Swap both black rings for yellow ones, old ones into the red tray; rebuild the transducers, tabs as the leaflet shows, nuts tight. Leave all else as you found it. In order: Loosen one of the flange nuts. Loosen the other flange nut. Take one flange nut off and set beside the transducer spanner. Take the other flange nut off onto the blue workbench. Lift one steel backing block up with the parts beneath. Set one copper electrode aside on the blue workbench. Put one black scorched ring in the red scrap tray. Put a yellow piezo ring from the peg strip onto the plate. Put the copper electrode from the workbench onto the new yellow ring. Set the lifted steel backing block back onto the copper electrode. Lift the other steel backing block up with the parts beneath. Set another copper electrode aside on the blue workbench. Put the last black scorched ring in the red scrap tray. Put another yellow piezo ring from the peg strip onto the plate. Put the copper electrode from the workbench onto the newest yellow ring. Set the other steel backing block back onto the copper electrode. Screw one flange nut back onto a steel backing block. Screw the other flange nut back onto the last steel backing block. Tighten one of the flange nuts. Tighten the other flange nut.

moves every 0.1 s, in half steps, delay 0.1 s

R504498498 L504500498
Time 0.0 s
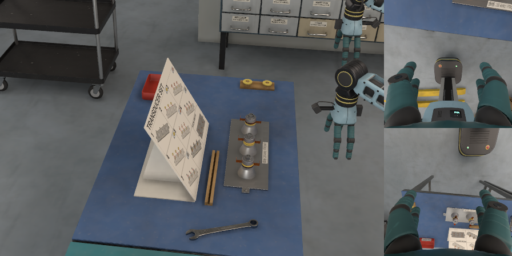C535 R635712669500600500499500400112t519434631i519566631m481566631r481434631e704692670 L612734574500600500501500600112t519566631i519434631m481434631r481566631e669700526

R504494498 L504496498
R503484496e497486499 L504484498e498488501
R501468497e497470499 L501468497e498472501
R501450497e497452499 L501450497e497454504
R503434496e494442497 L501436497e498446505
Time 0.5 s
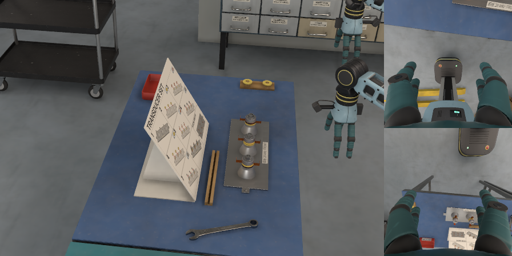C535 R635710669500600500499500400112t519434631i519566631m481566631r481434631e703690670 L612732574500600500501500600112t519566631i519434631m481434631r481566631e669698527

R504428498e493438495 L504428498e497442508
R504430498e495438496 L504430498e498442505
R502434499e496438497 L504434498e497442504
R502436499e496438497 L501436497e499442503
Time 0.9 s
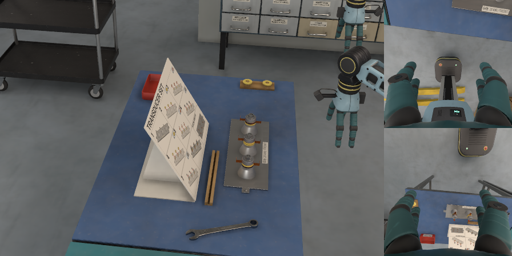C535 R635699669500600500499500400112t519434631i519566631m481566631r481434631e703679669 L612721574500600500501500600112t519566631i519434631m481434631r481566631e669687527

R501438497e497440499 L501438497e499440503
R503438496e497440499 L503438496e499440503
R503438496e497440499 L504440498e498442501
R504440498e498440501 L504440498e498442501
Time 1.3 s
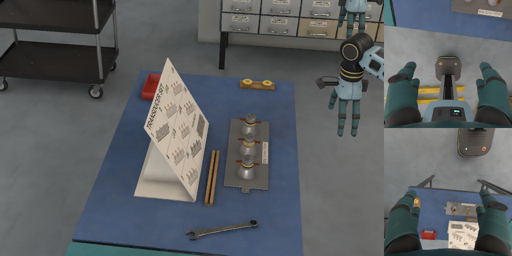C535 R635691669500600500499500400112t519434631i519566631m481566631r481434631e703672669 L612712574500600500501500600112t519566631i519434631m481434631r481566631e669680528

R504440498e498440501 L504442498e497442499
R504446498e502442504 L503448496e498440496
R503458496e503450505 L503460496e497448495
hold
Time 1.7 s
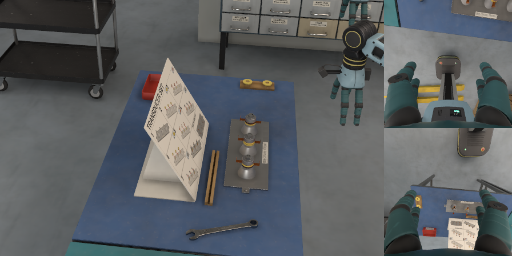C535 R635682669500600500499500400112t519434631i519566631m481566631r481434631e703663669 L612704574500600500501500600112t519566631i519434631m481434631r481566631e669671527

hold
L502496499
hold
hold
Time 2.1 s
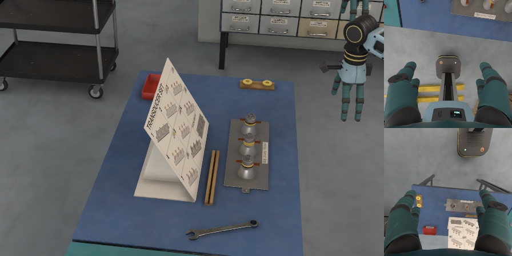C535 R635679669500600500499500400112t519434631i519566631m481566631r481434631e704659670 L612701574500600500501500600112t519566631i519434631m481434631r481566631e668667526

hold
R504498498
B503498500
B509494500
B517489500
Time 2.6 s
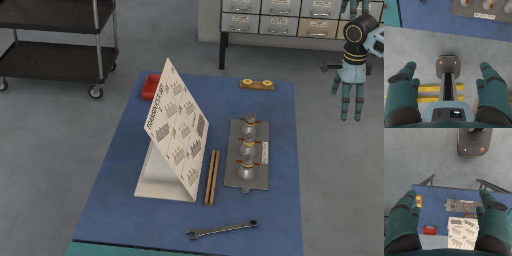C535 R635679669500600500499500400112t519434631i519566631m481566631r481434631e702659671 L612701574500600500501500600112t519566631i519434631m481434631r481566631e667667528

B526484500
B535478499
L498500501 B542474499
B547470499
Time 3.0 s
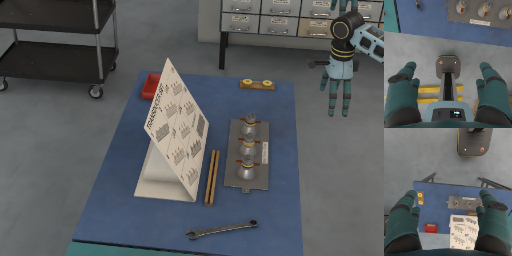C535 R626679675500600500499500400112t519434631i519566631m481566631r481434631e693659676 L603701580500600500501500600112t519566631i519434631m481434631r481566631e658667533

B552467500
B556464499
B559463499
B560462499
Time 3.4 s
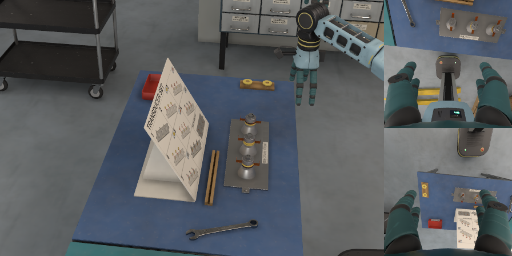C535 R605679689500600500499500400112t519434631i519566631m481566631r481434631e673659690 L582701594500600500501500600112t519566631i519434631m481434631r481566631e637667547

B560462500
B558463499
B556465499
B552468499
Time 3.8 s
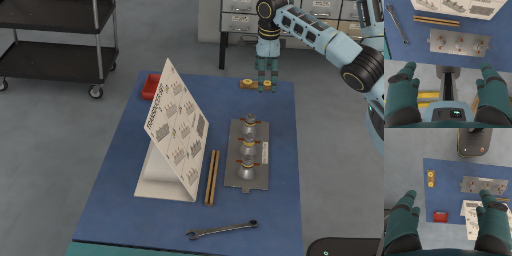C535 R580679706500600500499500400112t519434631i519566631m481566631r481434631e649659706 L557701611500600500501500600112t519566631i519434631m481434631r481566631e613667562

B547471500
B540474500
B533479499
B525484499
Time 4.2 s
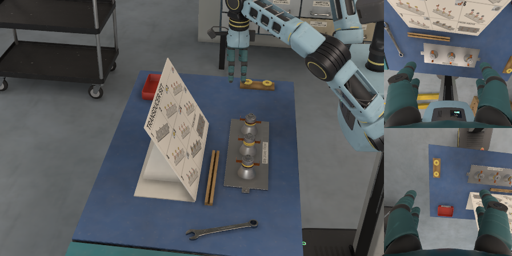C535 R561679718500600500499500400112t519434631i519566631m481566631r481434631e630659718 L537701623500600500501500600112t519566631i519434631m481434631r481566631e594667575

B517490500
B508495500
hold
hold
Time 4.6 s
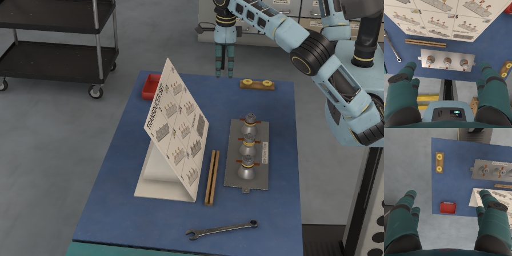C535 R554679723500600500498500400112t519434631i519566631m481566631r481434631e623659723 L530701628500600500501500600112t519566631i519434631m481434631r481566631e586666579

R504498498
hold
hold
hold
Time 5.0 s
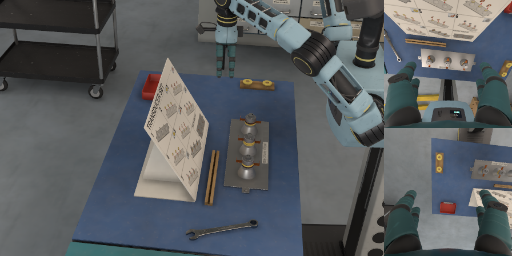C535 R554679723500600500498500400112t519434631i519566631m481566631r481434631e622659723 L530701628500600500502500600112t519566631i519434631m481434631r481566631e586667580

hold
hold
hold
hold
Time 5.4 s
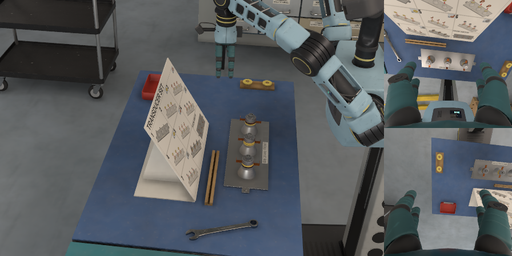C535 R554679723500600500498500400112t519434631i519566631m481566631r481434631e622659723 L530701628500600500502500600112t519566631i519434631m481434631r481566631e586667580

E500501
E508514
E525541
E544574
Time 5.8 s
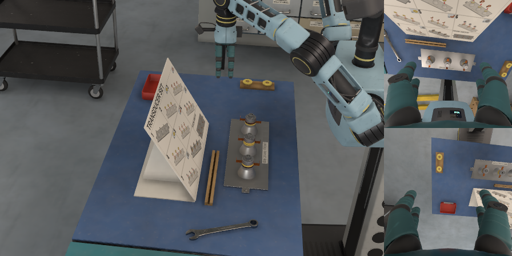C535 R554679723500600500498500400112t519434631i519566631m481566631r481434631e622659723 L530701628500600500502500600112t519566631i519434631m481434631r481566631e586667580

E559599
E562605
E553589
E534557
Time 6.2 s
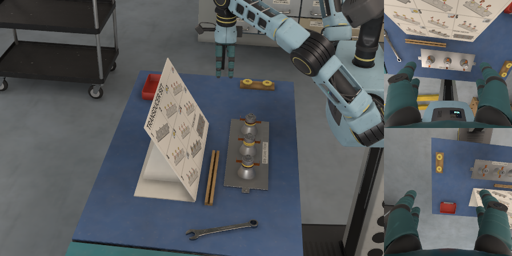C535 R554679723500600500498500400112t519434631i519566631m481566631r481434631e622659723 L530701628500600500502500600112t519566631i519434631m481434631r481566631e586667580

hold
hold
hold
hold
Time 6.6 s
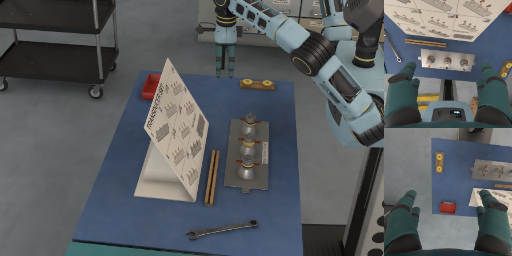C535 R554679723500600500498500400112t519434631i519566631m481566631r481434631e622659723 L530701628500600500502500600112t519566631i519434631m481434631r481566631e586667580

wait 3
R507504507500494500500
R518518525502482500500
R535540553502462498500e535520539
R551568579501438496500e554536558
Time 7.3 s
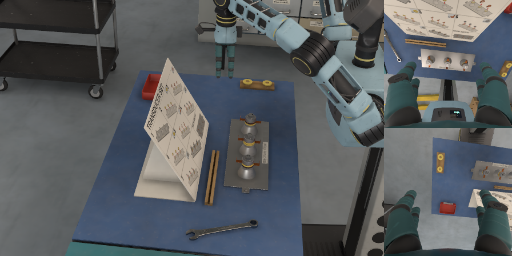C535 R555681725500600500503500400112t519434631i519566631m481566631r481434631e623659724 L530701628500600500502500600112t519566631i519434631m481434631r481566631e586667580

R564600591499412494500e567554574
R569630586497386492500e571576588
R563656565495364493500e568596592
R552670532495344495500e557612590
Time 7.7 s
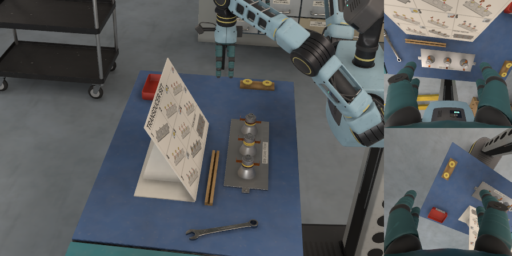C535 R564696738503600500546499411112t519434631i519566631m481566631r481434631e633666734 L530701628500600500502500600112t519566631i519434631m481434631r481566631e586667580

R536672496494334499500e540620581
R520658462494332503500e521618567
R506634440497344505500e505608554
R499602433497366507500e492588540
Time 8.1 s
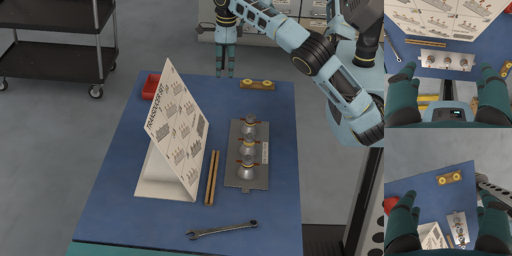C535 R570721739503600499597497476112t519434631i519566631m481566631r481434631e641684747 L530701628500600500502500600112t519566631i519434631m481434631r481566631e586667580

R499570441499400506500e488564526
R499540460499438506500
hold
hold
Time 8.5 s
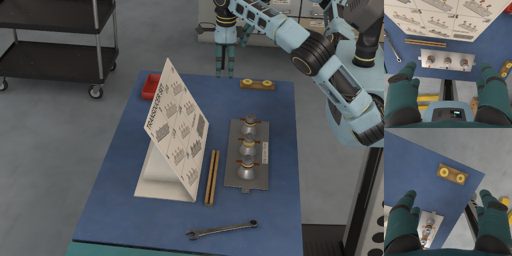C535 R569733731500600500596500528112t519434631i519566631m481566631r481434631e640695752 L530701628500600500502500600112t519566631i519434631m481434631r481566631e586667580

hold
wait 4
R504496497
hold
hold
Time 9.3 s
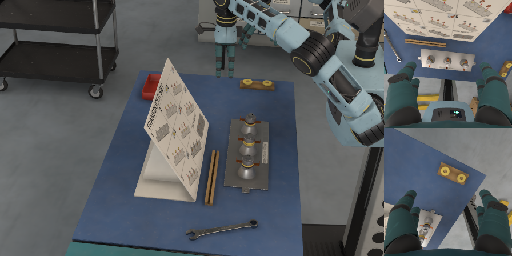C535 R569733731500600500595500530112t519434631i519566631m481566631r481434631e640696753 L530701628500600500502500600112t519566631i519434631m481434631r481566631e586667580

R504498497
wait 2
R501500494t500501500i500499500m500499500r500501500 L503502495500502500500t500499500i500501500m500501500r500499500
R499504482500506500500t500512500i500488500m500488500r500512500e491488495 L508514489500516500500t500488500i500512500m500512500r500488500
R496512462500512500500e490474491 L513532478500536500500
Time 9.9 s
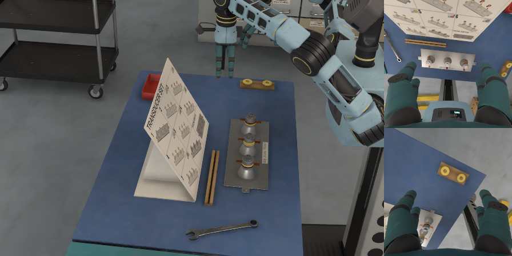C535 R569733730500600500595500530112t519435631i519565631m481565631r481435631e640696753 L530701628500600500502500600112t519565631i519435631m481435631r481565631e586667580

R491520431500524500500t500511500i500489500m500489500r500511500e478464487 L522560460500566500500t500489500i500511500m500511500r500489500
R488530401500534500500t500511499i500490499m500490499r500510499e463454484 L529584445500596500500t500489500i500511500m500511500r500489500
R481538373500544500500t500511500i500489500m500489500r500511500e442444477 L537608431502620500500t500489500i500511500m500511500r500489500
R478546356500550500500t500511500i500489500m500489500r500511500e427424463 L544622424502638500500t500489500i500511500m500511500r500489500
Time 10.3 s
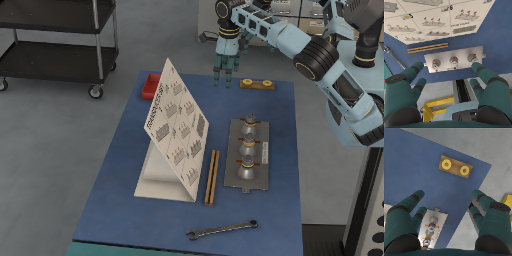C535 R567736721500600500598500518083t519451631i519550631m481550631r481450631e638691751 L533710623500600499536501593083t519549631i519449632m481449632r481551631e586665571

R476550344498556500500t500512500i500488500m500488500r500511500e414408443 L548632419502648500500t500489500i500511500m500511500r500489500
R475552338498556500500t500512500i500489500m500489500r500511500e404400422 L549636417500654500500t500489500i500511500m500511500r500489500
R477554334496558503500t500512500i500489500m500489500r500511500e394412412 L549638417500654500500t500489500i500511500m500511500r500489500
R477554334496558503500t500512500i500488500m500488500r500512500e379444415 L549638417500654498500t500488500i500512500m500512500r500488500
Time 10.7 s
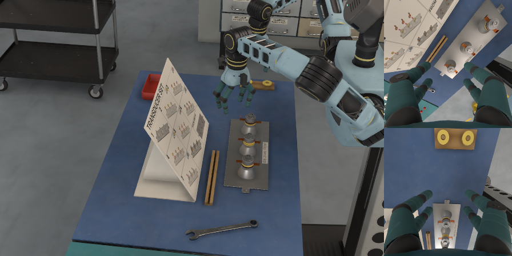C535 R563743698501600502599499490055t519466631i519537631m481537631r481462631e626677743 L539730611499600500590501543057t519535631i519462632m481462632r481538632e585669551

R477554334496558503500t500511500i500488500m500488500r500512500e368478422 L548632421500648498500t500488500i500512500m500512500r500488500
R477554336496556501500t500505500i500488500m500489500r500512500e360508428 L543622428500638498500t500494500i500512500m500512500r500488500
R478552343494554501500t500504500i500494500m500494500r500506500e365526429 L537600439500614498500t500495499i500506499m500506499r500494499
R482546355494550501500i500498499m500498499r500502499e377538431 L529576455500588498500
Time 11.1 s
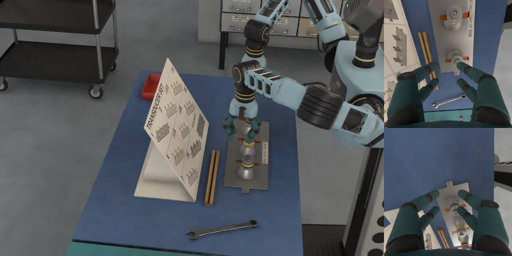C535 R559753671501600503591500458030t519477631i519523631m481524631r481477632e602671727 L546752598500600500592500461030t519523631i519476632m481476632r481524631e585682533

R487538381494542503500t500506499i500493498m500493498r500507498e395552450 L519548470500556500500t500493499i500507498m500507498r500493498
R489528409494532503500t500501500i500498500m500498500r500502500e412566470 Lt500501500i500501500m500501500r500499500
R493518444496520503500e442558489 Lt500497499i500507498m500507498r500493498
R497510470496512501500 Lt500502501i500499501m500499501r500501501
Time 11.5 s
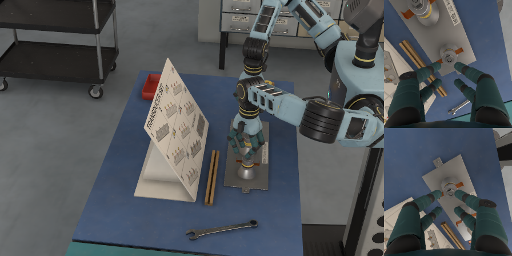C535 R557757656501600502582500442023t519481631i519520631m481520631r481480631e590676721 L548758594500600500581501441024t519520631i519480630m481480630r481520630e586686529

hold
R501500496 Lt500502501
hold
hold
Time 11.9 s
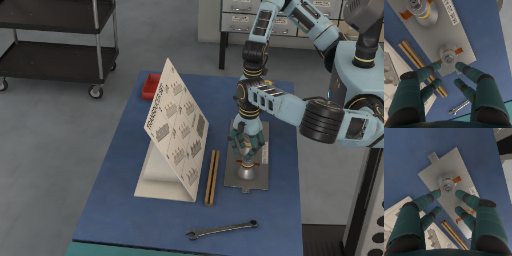C535 R556758653501600500580500439026t519479631i519521631m481521631r481479631e586681720 L548758594500600500580500440025t519521631i519479631m481479631r481521631e586686529

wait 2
R502500502 L504498501
R500500502
hold
R500500502
R502500502
hold
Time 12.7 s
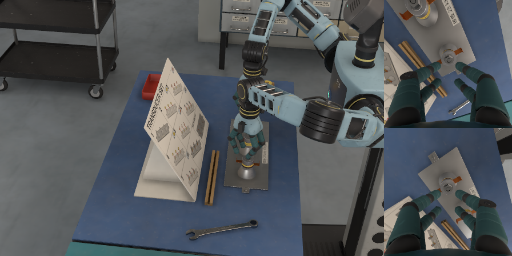C535 R556758654501600500580500439026t519479631i519521631m481521631r481479631e586681721 L549758594500600500580500440026t519521631i519479631m481479631r481521631e586686529

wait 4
R502510498 L504510497
R501520496500498502500e489512498 L506522497
R501528496e486518498 L506532497
R502530498e486520500 L504534497
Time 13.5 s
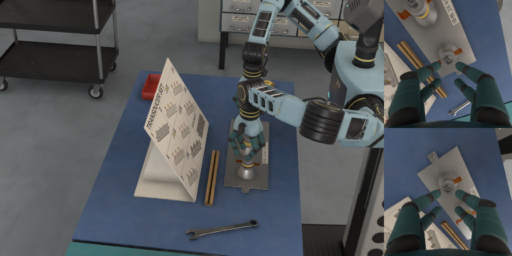C535 R556760653500600500580500440026t519479631i519521631m481521631r481479631e585681720 L549760594500600500580500440026t519521631i519479631m481479631r481521631e586686529

R502528500e488518504 L502530500
R502524502e490516504 L502526500
R502516502 L502518502
R502510500
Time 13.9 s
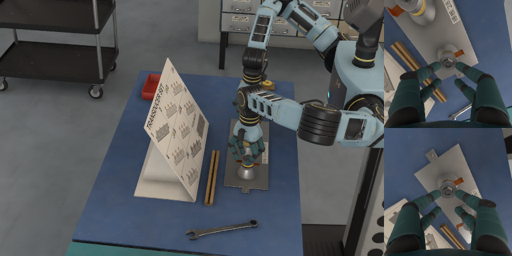C535 R556764653500600500580500440026t519479631i519521631m481521631r481479631e583684720 L549765594500600500580500440026t519521631i519479631m481479631r481521631e585688529

L502504500
hold
hold
hold
Rt500505500i500495500m500494500r500506500 Lt500494500i500505500m500505500r500495500
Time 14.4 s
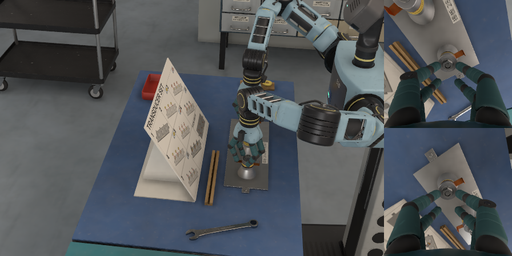C535 R556765653500600500580500440026t519479631i519521631m481521631r481479631e583685720 L549766594500600500580500440026t519521631i519479631m481479631r481521631e584688529

hold
R502498500500498500500t500506500i500494500m500494500r500506500 L502498500500498498500t500494500i500506500m500506500r500494500
Rt500506500i500494500m500494500r500506500 Lt500494500i500506500m500506500r500495500
Rt500501500i500495500m500495500r500505500 Li500506500m500505500r500495500
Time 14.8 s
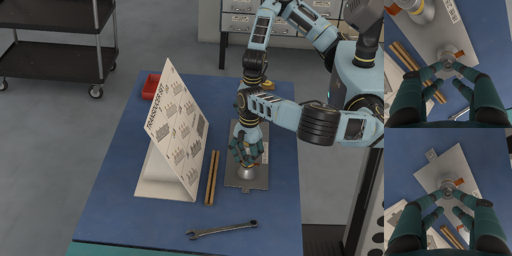C535 R556765653500600500580500441014t519485632i519515631m481515631r481485631e583685720 L549766594500600500580500441014t519515632i519484632m481485631r481515631e584688529

R502500500500498500500t500507497i500490496m500490496r500510496 L502500502500498500500t500489495i500516493m500515493r500485493
Rt500514493i500479490m500481490r500519490 Lt500481490i500529484m500526485r500473485
R502500500500490500500t500518491i500475486m500478487r500522487 L504500499500490500500t500481490r500477486
R508500499500454500500t500515493i500478488m500485491r500515491 L510500496500452500500t500485492i500524487m500514492r500486492
